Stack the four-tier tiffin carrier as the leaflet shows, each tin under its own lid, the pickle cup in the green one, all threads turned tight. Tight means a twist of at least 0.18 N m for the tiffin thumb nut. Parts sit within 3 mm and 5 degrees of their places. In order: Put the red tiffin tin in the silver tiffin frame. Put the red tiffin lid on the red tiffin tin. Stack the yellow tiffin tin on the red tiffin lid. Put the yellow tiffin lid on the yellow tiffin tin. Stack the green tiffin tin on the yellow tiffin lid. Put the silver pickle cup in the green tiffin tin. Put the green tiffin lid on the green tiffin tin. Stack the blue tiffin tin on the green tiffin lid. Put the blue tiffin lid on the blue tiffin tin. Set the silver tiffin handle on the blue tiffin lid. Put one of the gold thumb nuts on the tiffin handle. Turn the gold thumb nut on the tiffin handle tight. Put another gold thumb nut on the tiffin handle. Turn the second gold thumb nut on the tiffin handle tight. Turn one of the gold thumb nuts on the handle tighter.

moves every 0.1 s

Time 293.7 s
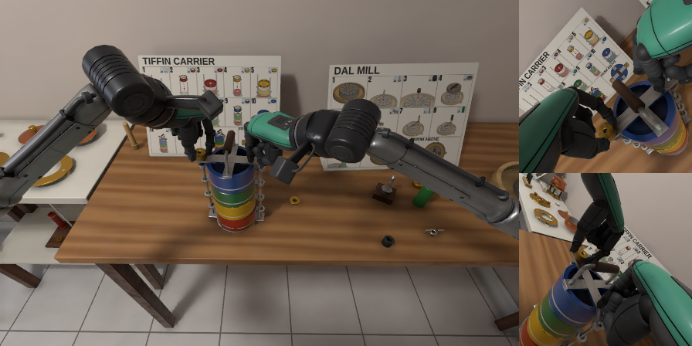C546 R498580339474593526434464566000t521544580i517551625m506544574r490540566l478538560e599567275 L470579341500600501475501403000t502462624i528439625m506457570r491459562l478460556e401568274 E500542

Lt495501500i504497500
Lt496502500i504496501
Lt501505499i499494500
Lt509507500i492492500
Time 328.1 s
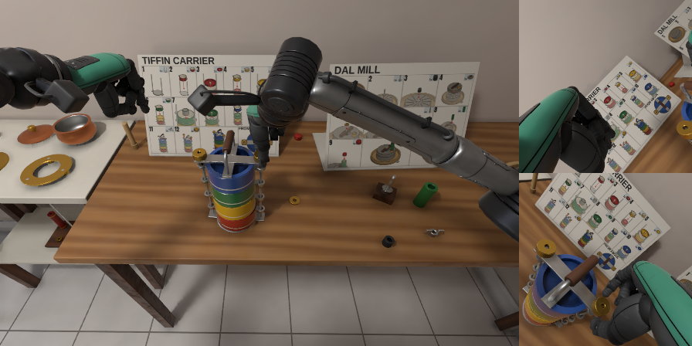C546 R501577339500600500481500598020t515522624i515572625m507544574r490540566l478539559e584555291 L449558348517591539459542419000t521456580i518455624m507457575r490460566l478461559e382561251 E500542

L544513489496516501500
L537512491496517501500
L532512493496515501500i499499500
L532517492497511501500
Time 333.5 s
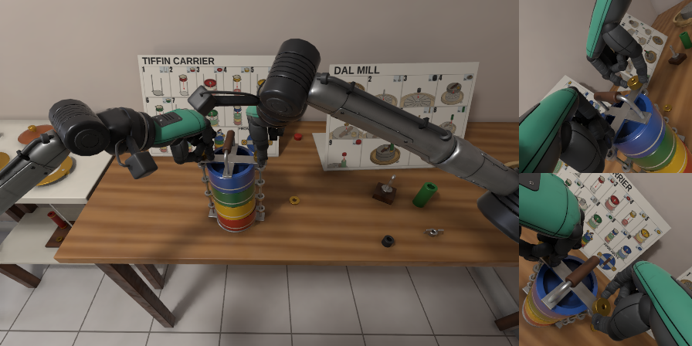C546 R501577340500600500481500598012t515528625i515566625m507544574r490540566l478539559e583555292 L475580341525593525434536434000t521456580i517453624m507457575r490460566l478461559e390572257 E500542

Li499497500
Rt501509498i501491498m500500497r500500497l501501497 Li499496501
Rm500500497r500500497
Rm500500497r500500497l500500498 Li499495501
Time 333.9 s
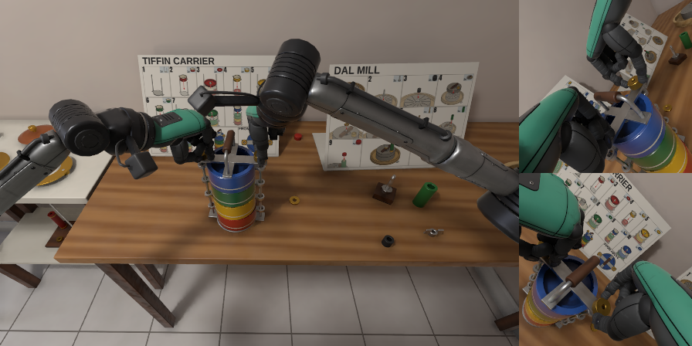C546 R501577340500600500481500598010t515529625i515565625m507544569r490540561l479540555e583555292 L475580341525593525434536434000t521456580i517452624m507457575r490460566l478461559e390572257 E500542

Rm500500497r500500497l500500498 Li499495501
Li499494501
Rm500500497r500501497l500501498 Li499494501
Li499493501
Rm500500497l500501498 Li499493501
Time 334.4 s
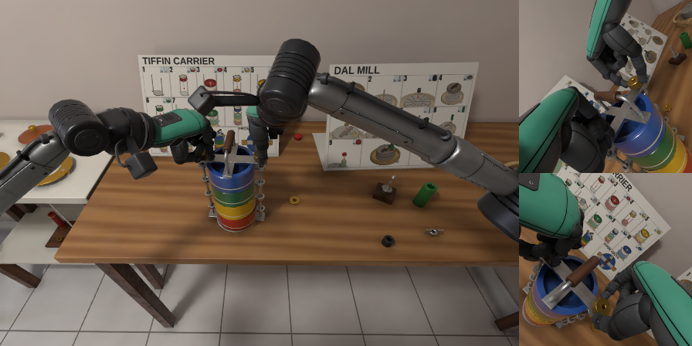C546 R501577340500600500481500598010t515529625i515565625m507544566r490541558l479541552e583555292 L475580341525593525434536434000t521456580i517452625m507457575r490460566l478461559e390572257 E500542

Rr500501499 Li499492501
hold
Rm500501499r499501499l500501499 Li498492502
Li498491502
hold
Ri501492498m500500501r500500501l500500501 Li498490502
Rt500499500i500501500m500499502r500499502 Li498491502
Rt500495500i500505500m500499503r500499502l501499502
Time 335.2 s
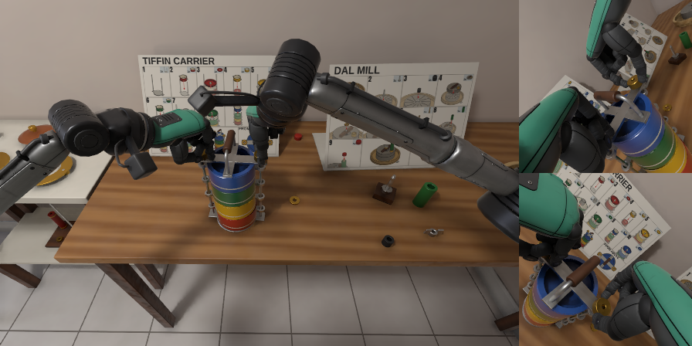C546 R501577340500600500481500598011t515529625i515566625m507544564r490541557l478542551e583555292 L474580341525593525434536434000t521456580i517450625m507457575r490460566l478461559e390572257 E500542

Rt496496500i504504500r500500502l501499502
Rt490499500i510500500m500500502r500500502 Li498490502
Rt486505500i514495500m500500502r500500502l500500501
Rt487507500i513493500l500500501 Li498492501
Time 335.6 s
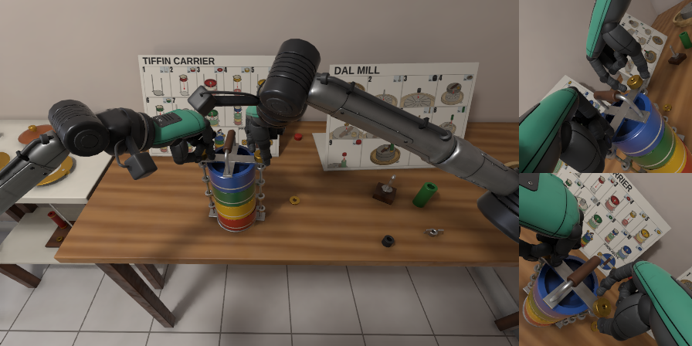C546 R501577340500600500481500598012t503528625i528566626m507544567r490541560l478541554e583555292 L474580341525593525434536434000t521456580i517449625m507457575r490460566l478461559e390572257 E500542

Rt494508500i506493500m500500502r500500502
Rt502509500i498491499l501500501
Rt508511499i494490498
Rt510508500i495492498
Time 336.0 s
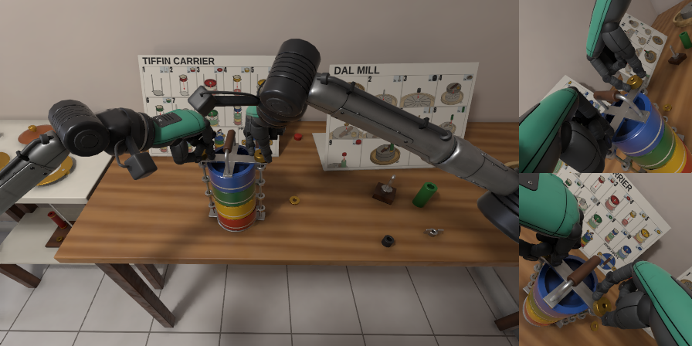C546 R501577340500600500481500598001t501535625i528557625m507544569r490541561l479541555e583555292 L474580341525593525434536434000t521456580i517449625m507457575r490460566l478461559e390572257 E500542

Ri496495498m500500501l500500501 Li499493501
Rt509506499i496496498
Rt509506498i495496498
Rt510506498i494496498r500500501
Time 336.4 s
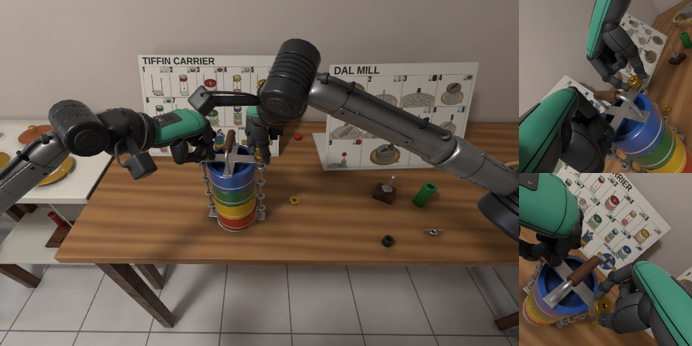C546 R501577340500600500481500598005t506532625i525561625m507544570r490541562l478541555e583555292 L474580341525593525434536434000t521456580i517449625m507457575r490460566l478461559e390572257 E500542

Rt510507497i494495497
Rt510508497i494494497
Rt509509497i495493497
Rt507510497i496492498
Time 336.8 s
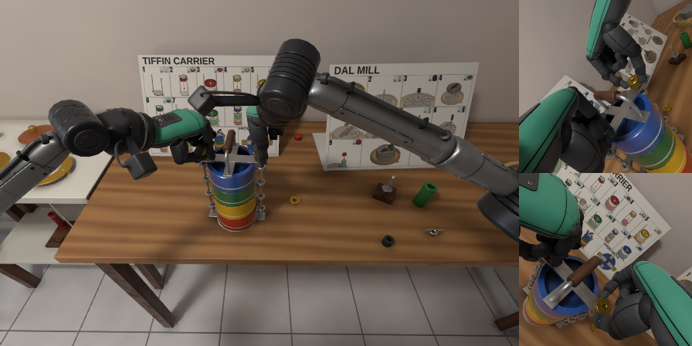C546 R501577340500600500481500598009t515530625i517565625m507544570r490541562l478541556e583555292 L475580341525593525434536434000t521456580i517450625m507457575r490460566l478461559e390572257 E500542

Rt503500500i497501501
Rt501497500i498503500
Rt500494500i499504500
R501501502t498495500i501503500 Li499493501
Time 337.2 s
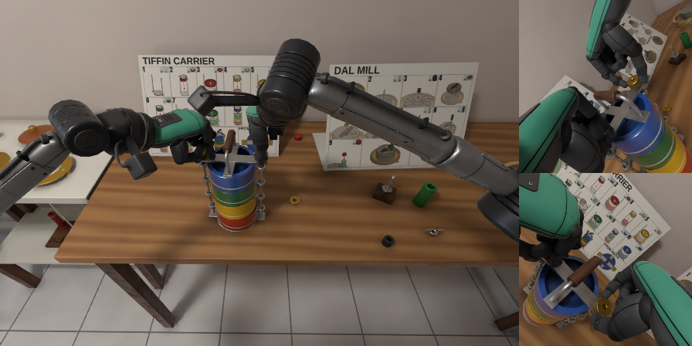C546 R501577340500600500481500598015t516526625i515569626m507544570r490541562l478541556e583555292 L475580341525593525434536434000t521456580i517449625m507457575r490460566l478461559e390572257 E500542

Rt492498500i507501500
Rt486503500i513497500 Li499493501
Rt484507500i514493500 Li499493501
Rt490509500i509492500 Li499493501
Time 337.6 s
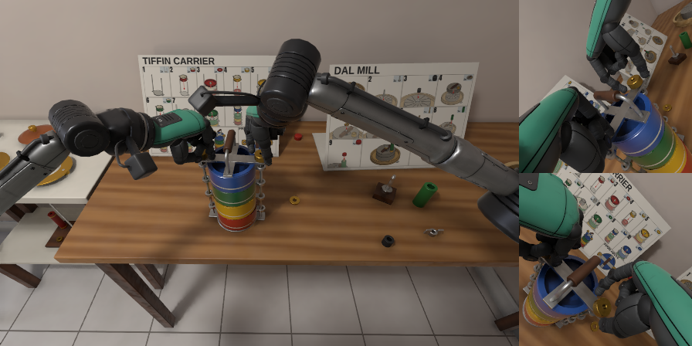C546 R501577340500600500481500598010t500529625i530565626m507544570r490541562l478541556e583555292 L475580341525593525434536434000t521456580i517449625m507457575r490460566l478461559e390572257 E500542

Rt499510500i502492499 Li499493501
Rt506511499i496491498 Li499493501
Rt508511499i494490497
Rt509507499i496494498
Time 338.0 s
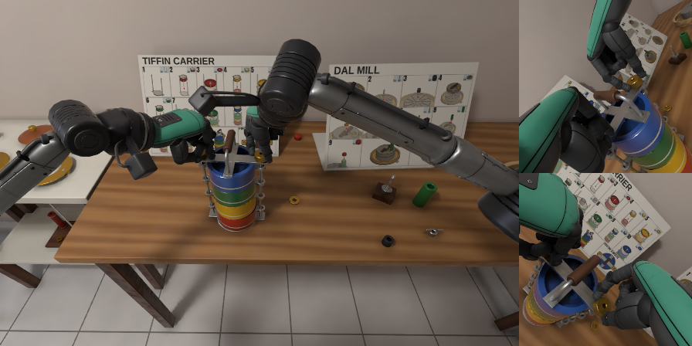C546 R501577340500600500481500598001t500535625i528558625m507544570r490541562l478541556e583555292 L474580341525593525434536434000t521456580i517449625m507457575r490460566l478461559e390572257 E500542

Rt509506499i496495498
Rt510506499i495496498
Rt511506499i494496498
Rt512507498i494495498
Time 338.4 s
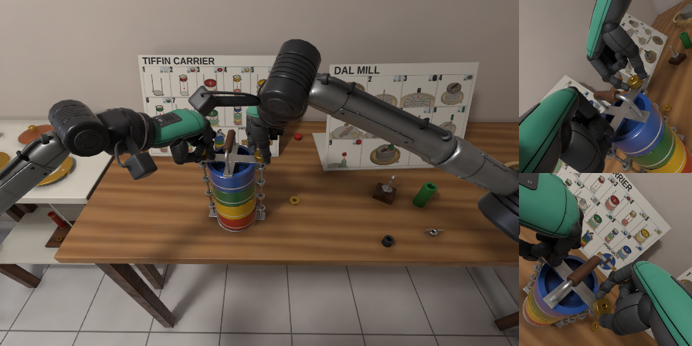C546 R501577340500600500481500598005t504532625i525561625m507544570r490541562l478541556e583555292 L475580341525593525434536434000t521456580i517449625m507457575r490460566l478461559e390572257 E500542

Rt512508497i494494497
Rt511509497i494493497
Rt509510497
Rt507510497i498491498
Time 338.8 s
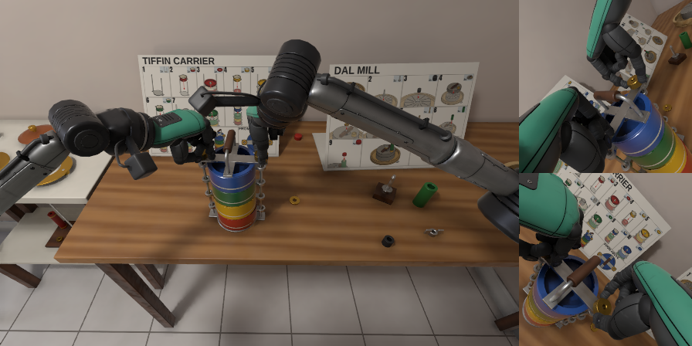C546 R501578340500600500481500598010t515530625i516565625m507544570r490541562l478541556e583555292 L475580341525593525434536434000t521456580i517450625m507457575r490460566l478461559e390572257 E500542

Rt502499500i498501501
Rt501495500i498504500
Rt500495500i499504500
Rt495496500i504502500
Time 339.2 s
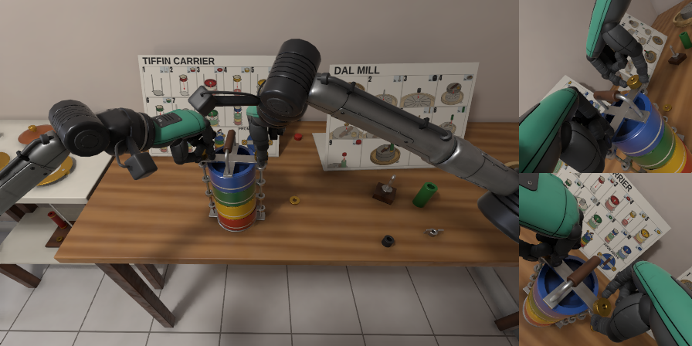C546 R501577340500600500481500598016t516526625i515569626m507544570r490541562l478541556e583555292 L475580341525593525434536434000t521456580i517449625m507457575r490460566l478461559e390572257 E500542

Rt488501500i511499500 Li499494501
Rt484506500i515495500
Rt487508500i513493500
Rt495509500i505492499
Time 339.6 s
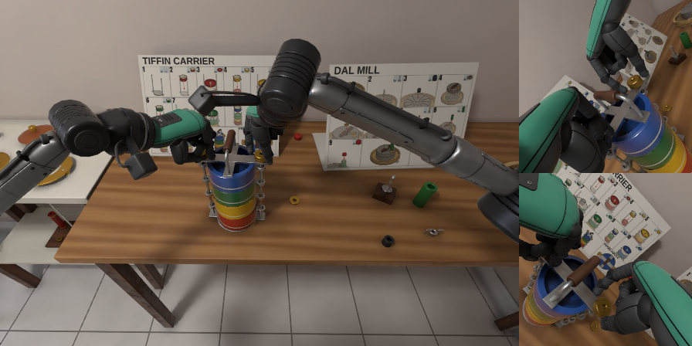C546 R501577340500600500481500598008t499531625i531564626m507544570r490541562l478541556e583555292 L475580341525593525434536434000t521456580i517450625m507457575r490460566l478461559e390572257 E500542

Rt504510499i498490498
Rt508511499i494489497
Rt510507499i495493498
Ri496496499
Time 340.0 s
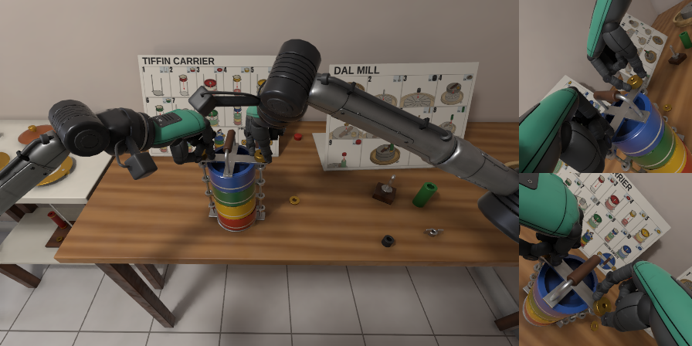C546 R501577340500600500481500598002t502534625i528557625m507544570r490541562l478541556e583555292 L474580341525593525434536434000t521456580i517449625m507457575r490460566l478461559e390572257 E500542

Rt509506499i495496498
Rt510507499i495497498
Rt510507498i494496498 Li499494501
Rt511508498i494496498 Li499494501
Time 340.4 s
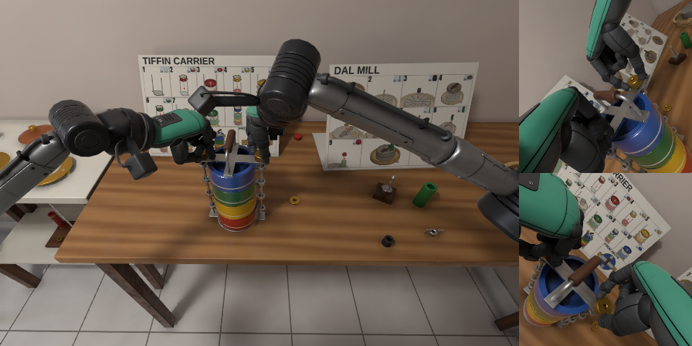C546 R501577340500600500481500598006t507531625i523562625m507544570r490541562l478541556e583555292 L475580341525593525434536434000t521456580i517449625m507457575r490460566l478461559e390572257 E500542

Rt511508497i494494498 Li499494501
Rt510509497i495493498
Rt508509497
Rt502499500i497501500
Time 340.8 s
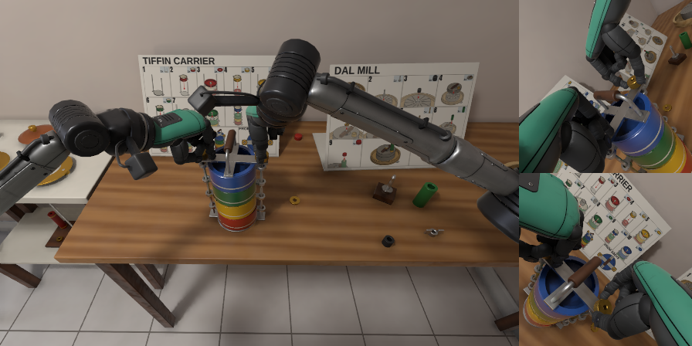C546 R501577340500600500481500598008t516531625i516565626m507544570r490541562l478541556e583555292 L475580341525593525434536434000t521456580i517449625m507457575r490460566l478461559e391572257 E500542

Rt501495500i498504500
Rt500494500i498505500 Li499495501
Rt497495500i502503500
Rt490499500i508500500
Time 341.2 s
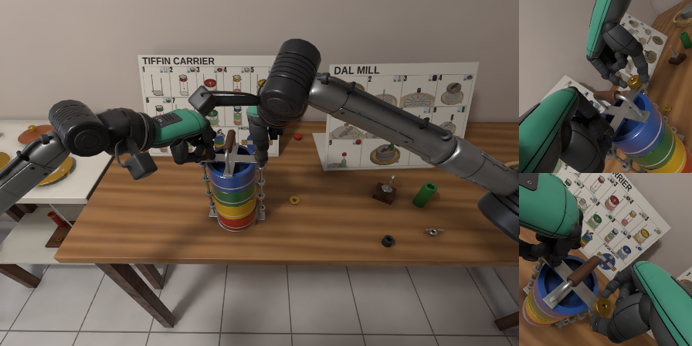C546 R501577340500600500481500598017t515525625i516570626m507544570r490541562l478541556e583555292 L475580341525593525434536434000t521456580i517450625m507457575r490460566l478461559e390572257 E500542

Rt485504500i514496500
Rt484508500i514493500
Rt491508500i508493499
Rt500509499i500492498
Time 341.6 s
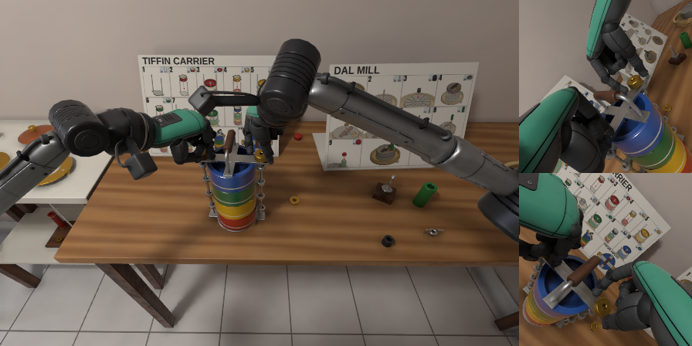C546 R501577340500600500481500598006t498532625i531562625m507544570r490541562l478541556e583555292 L475580341525593525434536434000t521456580i517450625m507457575r490460566l478461559e390572257 E500542

Rt507511499i495490498
Rt509510499i494490498
Rt509506500i496495499
Rt510506499i496496498
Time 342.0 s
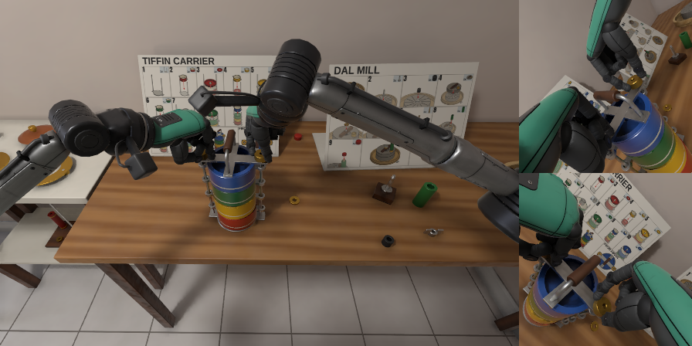C546 R501577340500600500481500598002t501534625i527558625m507544570r490541562l478541556e583555292 L475580341525593525434536434000t521456580i517450625m507457575r490460566l478461559e390572257 E500542

Rt510506499i495496498
Rt511506499i495496498 Li499494501
Rt511507498i494495498 Li499494501
Rt512508497i494494497 Li499494501
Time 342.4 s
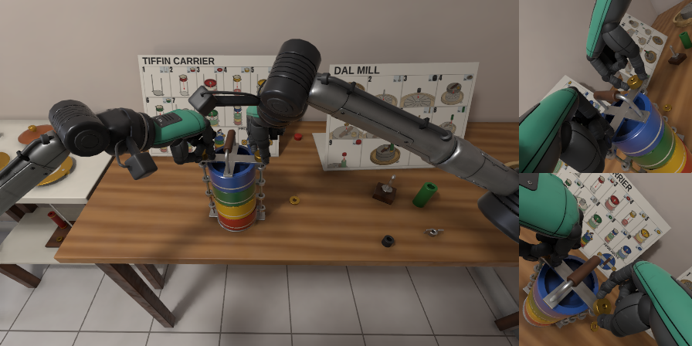C546 R501577340500600500481500598008t508531625i522563626m507544570r490541562l478541556e583555292 L475580341525593525434536434000t521456580i517449625m507457575r490460566l478461559e390572257 E500542

Rt511509497i494493497 Li499494501
Rt509510497 Li499494501
Rt507510497i498491498 Li499494501
Rt503498500i498502500 Li499494501
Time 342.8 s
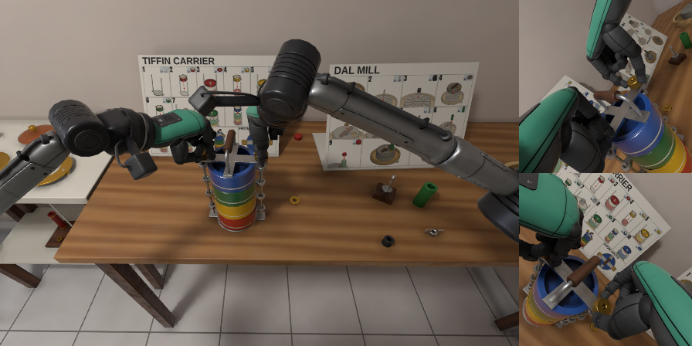C546 R501577340500600500481500598009t516530625i515566626m507544570r490541562l478541556e583555292 L475580341525593525434536434000t521456580i517450625m507457575r490460566l478461559e390572257 E500542

Rt501494500i498505500 Li499494501
Rt499494500i500504500 Li499494501
Rt493497500i505502500 Li499494501
Rt486502500i512498500 Li499494501
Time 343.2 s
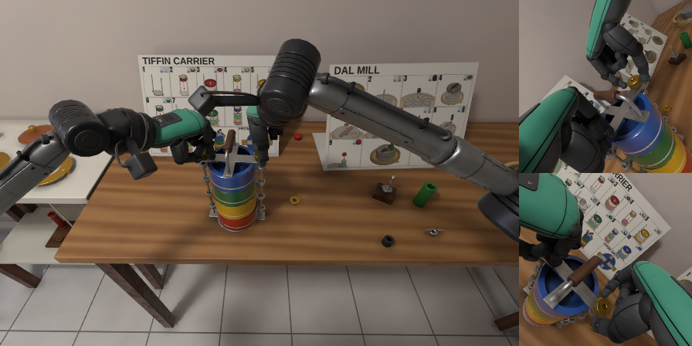C546 R501577340500600500481500598017t512525625i518570626m507544570r490541562l478541556e583555292 L475580341525593525434536434000t521456580i517449625m507457575r490460566l478461559e390572257 E500542

Rt484507500i515494500 Li499494501
Rt489508500i511492500 Li499494501
Rt497509499i503492499 Li499494501
Rt505510499i497490498
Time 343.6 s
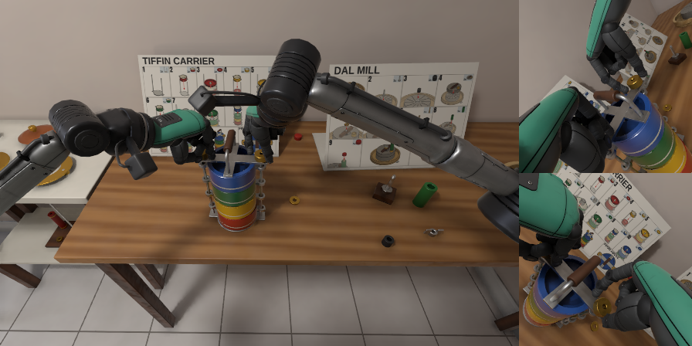C546 R501577340500600500481500598004t499533625i530561625m507544570r490541562l478541556e583555292 L475580341525593525434536434000t521456580i517449625m507457575r490460566l478461559e390572257 E500542

Rt508511499i494490498
R500501502t509507500i495494499
Rt509507500
Rt509506499i496496498
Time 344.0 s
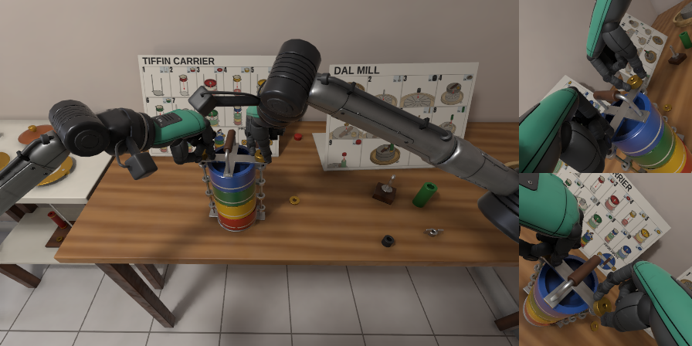C546 R501577340500600500481500598002t502534625i527558625m507544570r490541562l478541556e583555292 L475580341525593525434536434000t521456580i517449625m507457575r490460566l478461559e390572257 E500542

Rt510506499i495496498 Li499495501
Rt511507498i494496498
Rt512507498i494496498
Rt511508497i494494497
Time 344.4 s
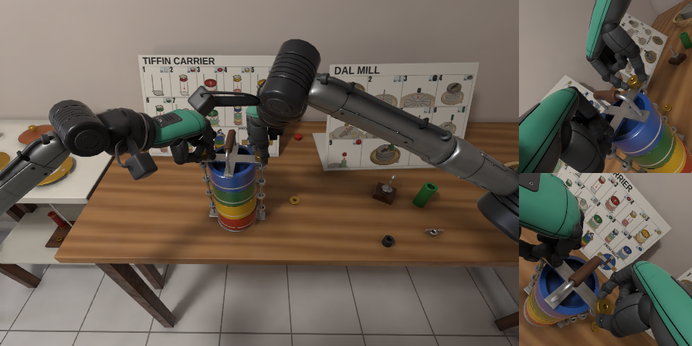C546 R501577340500600500481500598007t509531625i521563626m507544570r490541562l478541556e583555292 L475580341525593525434536434000t521456580i517449625m507457575r490460566l478461559e391572257 E500542

Rt510509497i495493497
hold
Rt502498500i498501500
Rt500495500i498504500
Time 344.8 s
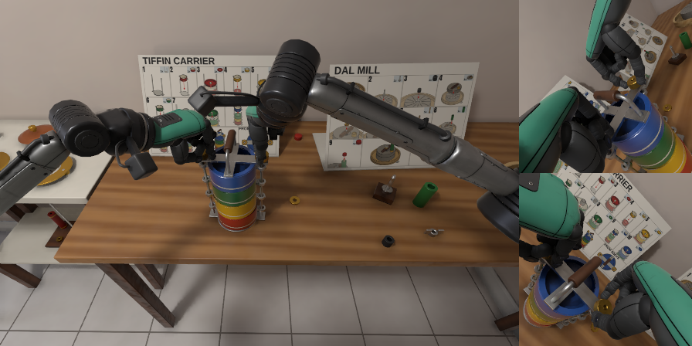C546 R501577340500600500481500598010t517530625i515566626m507544570r490541562l478541556e583555292 L475580341525593525434536434000t521456580i517449625m507457575r490460566l478461559e391572257 E500542

Rt500494500i499505500
Rt496496500i503503500 Li499495501
Rt489500500i510500500
Rt484505500i514495500
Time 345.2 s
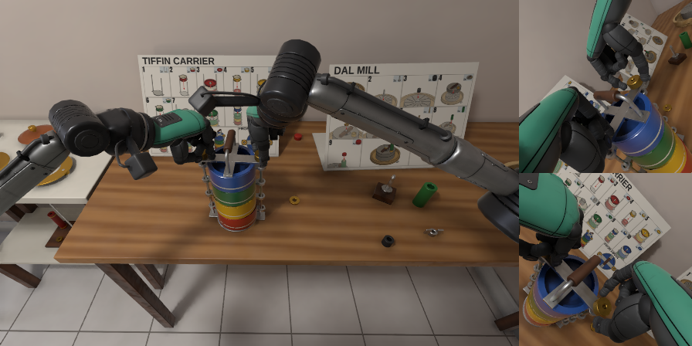C546 R501577340500600500481500598016t509526625i522569626m507544570r490541562l478541556e583555292 L475580341525593525434536434000t521456580i517449625m507457575r490460566l478461559e390572257 E500542

Rt485507500i513493500
Rt493508500i506492500
Rt502510500i499491499
Rt508511499i495490498
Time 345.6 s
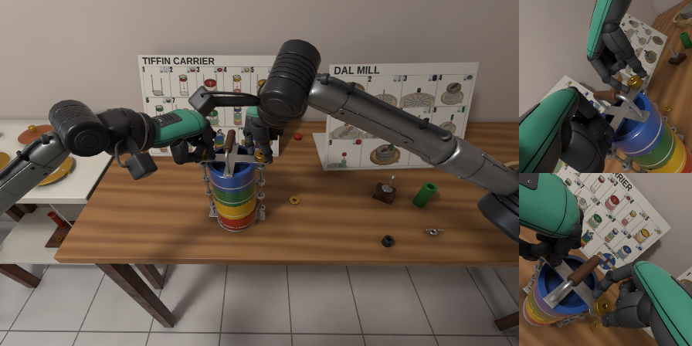C546 R501577340500600500481500598002t500534625i529558625m507544570r490541562l478541556e583555292 L475580341525593525434536434000t521456580i517449625m507457575r490460566l478461559e390572257 E500542

Rt510508500i495492498
Rt509506499i496495498
Rt509506499i495496498
Rt510506499i495496498
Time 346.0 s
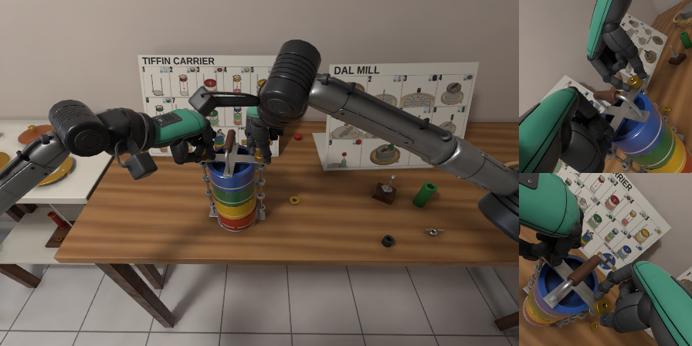C546 R501578340500600500481500598003t503533625i527559625m507544570r490541562l478541556e583555292 L475580341525593525434536434000t521456580i517449625m507457575r490460566l478461559e390572257 E500542

Rt510507498i494496498
Rt511507498i494495498
Rt511508497i494494497
Rt510509497i495493497
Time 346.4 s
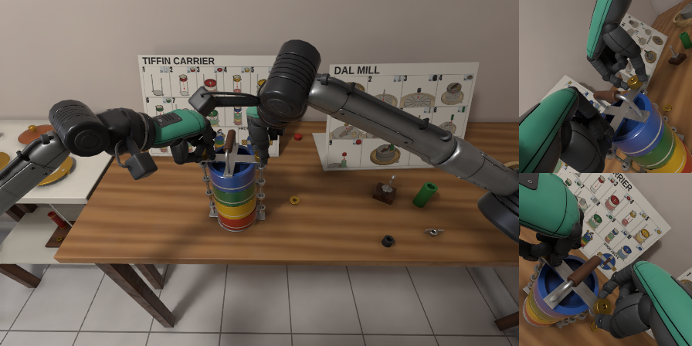C546 R501578340500600500481500598008t510530625i520564626m507544570r490541562l478541556e583555292 L475580341525593525434536434000t521456580i517449625m507457575r490460566l478461559e390572257 E500542

Rt508510497
Rt504499500i497501500
Rt502497500i498503500
Rt501494500i498504500
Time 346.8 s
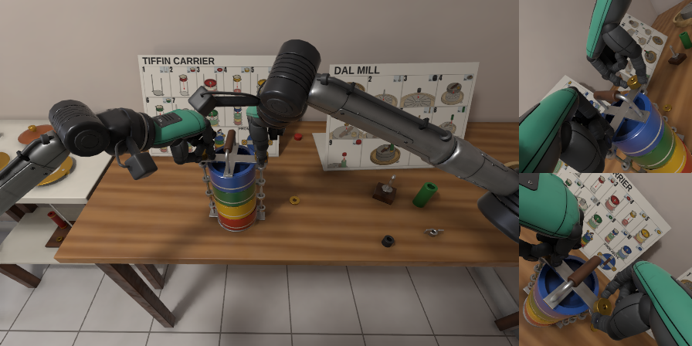C546 R501577340500600500481500598012t517528625i515568626m507544570r490541562l478541556e583555292 L475580341525593525434536434000t521456580i517449625m507457575r490460566l478461559e390572257 E500542

Rt498495500i500503500
Rt492498500i507501500
Rt486503500i514497500
Rt484507500i515493500
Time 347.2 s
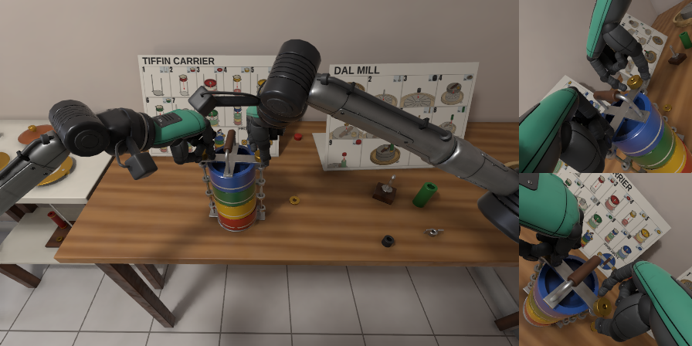C546 R501577340500600500481500598014t505526625i526568626m507544570r490541562l478541556e583555292 L475580341525593525434536434000t521456580i517449625m507457575r490460566l478461559e390572257 E500542

Rt490509500i509492500
Rt499510499i501492499
Rt506511499i495490498
Rt508510499i494490498
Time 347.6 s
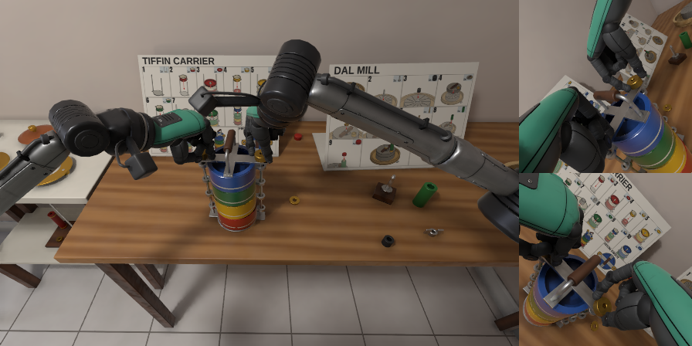C546 R501578340500600500481500598001t500535625i528558625m507544570r490541562l478541556e583555292 L475580341525593525434536434000t521456580i517449625m507457575r490460566l478461559e390572257 E500542

Rt509507500i496495499
Rt509506499
Rt510506499i496496498
Rt511506498i495496497
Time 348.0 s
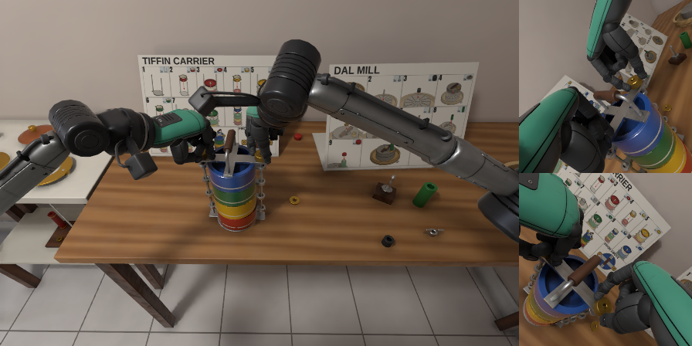C546 R501577340500600500481500598004t504533625i526559625m507544570r490541562l478541556e583555292 L475580341525593525434536434000t521456580i517449625m507457575r490460566l478461559e390572257 E500542

Rt511507498i494496498
Rt511507498i493495498
Rt510508498i493494498
Rt509509497 Li499496500
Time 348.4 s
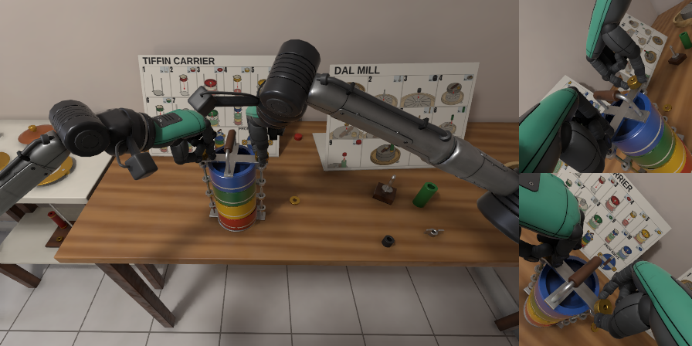C546 R501577340500600500481500598008t514531625i517565626m507544570r490541562l478541556e583555292 L475580341525593525434536434000t521456580i517449625m507457575r490460566l478461559e391572257 E500542

hold
Rt502498500i499502500
Rt500494500i498505500
Rt499494500
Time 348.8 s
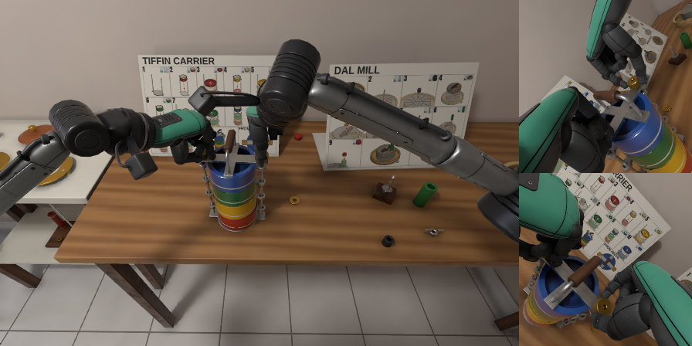C546 R501577340500600500481500598013t517528625i515568626m507544570r490541562l478541556e583555292 L475580341525593525434536434000t521456580i517449625m507457575r490460566l478461559e390572257 E500542

Rt494496500i504503500
Rt488501500i511499500 Li499496501
Rt484506500i515494500
Rt487508500i513493500
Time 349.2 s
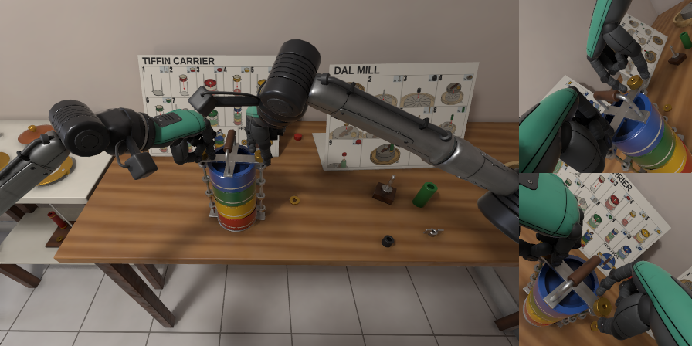C546 R501577340500600500481500598011t502528625i528566626m507544570r490541562l478541556e583555292 L475580341525593525434536434000t521456580i517449625m507457575r490460566l478461559e390572257 E500542

Rt495508500i505492499 Li499495501
Rt503510499i497491498
Rt508511499i493489497 Li500496500
Rt510507499i495493498
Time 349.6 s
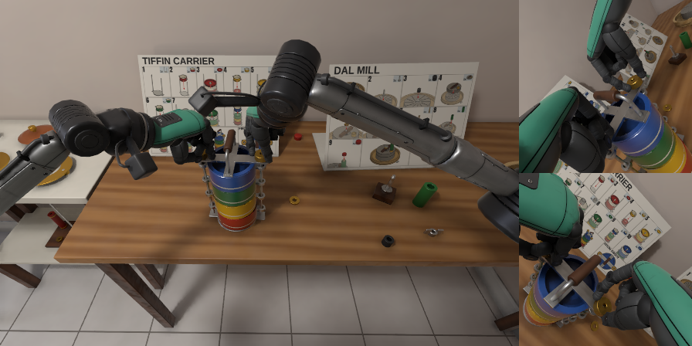C546 R501578340500600500481500598001t500535625i528558625m507544570r490541562l478541556e583555292 L475580341525593525434536434000t521456580i517449625m507457575r490460566l478461559e390572257 E500542

hold
Rt509506499i496496498
Rt509506499i495496498
Rt511507498i494496498
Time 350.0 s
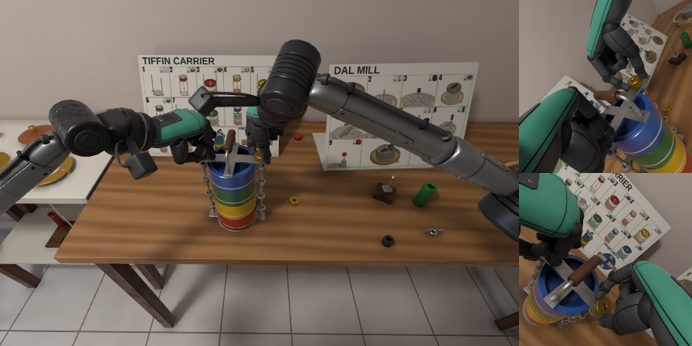C546 R501578340500600500481500598005t505532625i525561625m507544570r490541562l478541556e583555292 L475580341525593525434536434000t521456580i517449625m507457575r490460566l478461559e390572257 E500542

Rt511507498i494495498
Rt511508498i494494498 Li499496500
Rt510509497i495493497
Rt508510497i496492498
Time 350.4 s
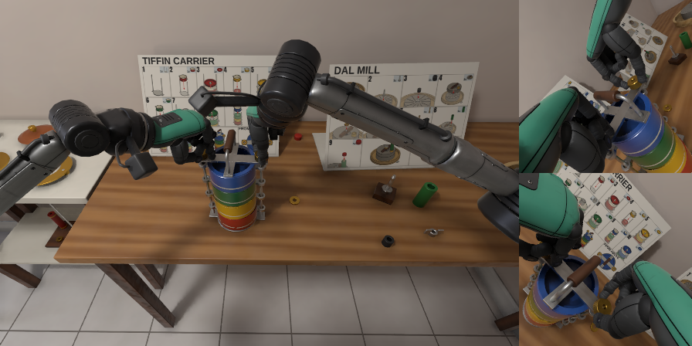C546 R501578340500600500481500598009t515530625i517565625m507544570r490541562l478541556e583555292 L475580341525593525434536434000t521456580i517450625m507457575r490460566l478461559e390572257 E500542

Rt503499499i497501500 L500510501
Rt501496500i498503500
Rt500494500i499504500
R500501501t497496500i502503500
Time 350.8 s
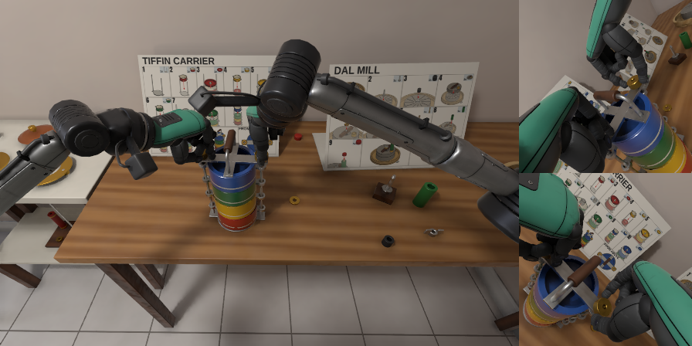C546 R501577340500600500481500598015t516526625i514569626m507544570r490541562l478541556e583555292 L475580341525593525434536434000t521456580i517449625m507457575r490460566l478461559e390572257 E500542

Rt491499500i509500500 Li499496501
Rt485504500i514496500
Rt485507500i514493500
Rt492508500i508492499 Li499495501
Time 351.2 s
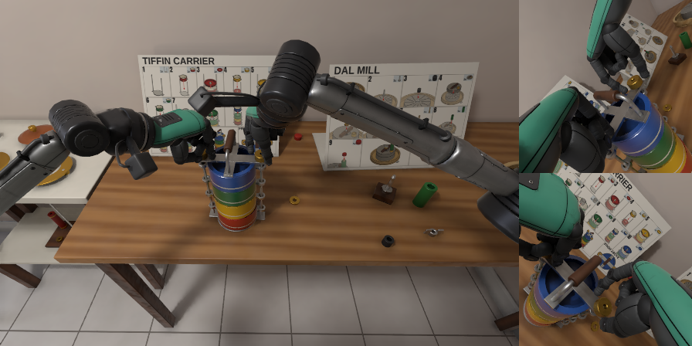C546 R501578340500600500481500598009t499530625i531564626m507544570r490541562l478541556e583555292 L475580341525593525434536434000t521456580i517449625m507457575r490460566l478461559e390572257 E500542

Rt500509500i500492499
Rt507511499i495490498 Li499496500
Rt509511499i494490498
Rt509507500i496495499
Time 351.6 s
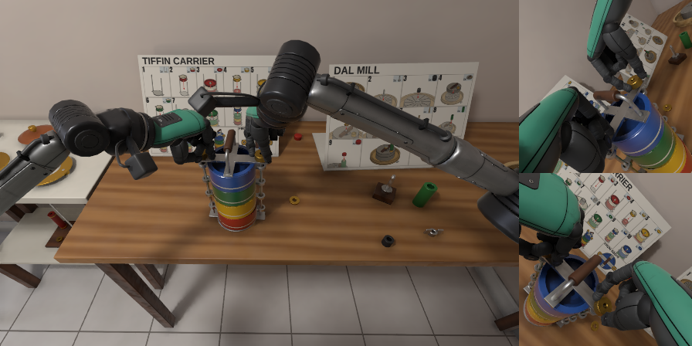C546 R501578340500600500481500598001t501534625i528557625m507544570r490541562l478541556e583556292 L474580341525593525434536434000t521456580i517449625m507457575r490460566l478461559e390572257 E500542

Rt509506499i496496498 L500511501
Rt510506499i496497498
Rt511506498i495497498
Rt511507498i494496498 Li499497500
